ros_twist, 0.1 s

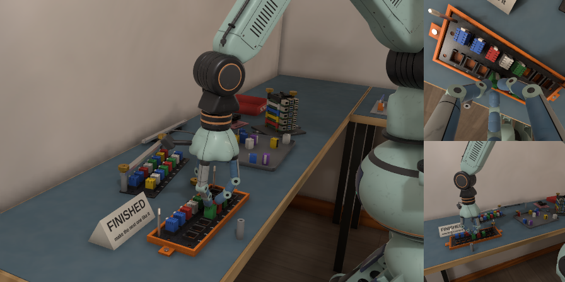R 301 383 60, 1 1 -100, 1 -100 -1, 12, tips 0 -13 146, 13 7 147, -12 7 146. Base. Camera -42 1105 465, 41 -85 -34, -89 -45 5

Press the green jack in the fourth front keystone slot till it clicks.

twist: {linear: {x: 0.000, y: 0.000, z: -0.005}, angular: {x: 0.00, y: 0.00, z: 0.00}}
gripper: {position: 0.004}
thumb: {thumb_x: 0.000, thumb_y: 0.021, thumb_z: 0.000}
index: {index_x: 0.000, index_y: 0.000, index_z: 0.000}
middle: {middle_x: 0.010, middle_y: -0.006, middle_z: 0.000}
cmd_vel: {linear: {x: 0.000, y: 0.000}, angular: {z: 0.00}}
